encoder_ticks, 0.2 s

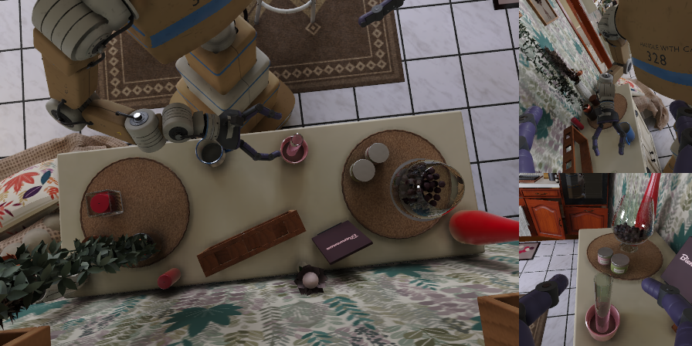R joints -17 28 -7 134 -35 -29 125, 380 -141 246, 70 60 -38, 65 -76 -1, 75, tips 0 -47 146, 0 45 147. L joints 102 36 -77 88 -46 68 132, 352 58 569, -49 -82 -29, -71 57 -41, 126, tips 0 75 146, 0 -74 147. Torso joints 692. Camera 479 -297 1104, -8 7 -99, 74 68 -1
1859,2365,1967,3576,1652,1715,3470,75,0,-47,146,0,45,147,3206,2462,1169,3047,1525,2826,3555,126,0,75,146,0,-74,147,692

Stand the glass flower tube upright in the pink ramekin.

done
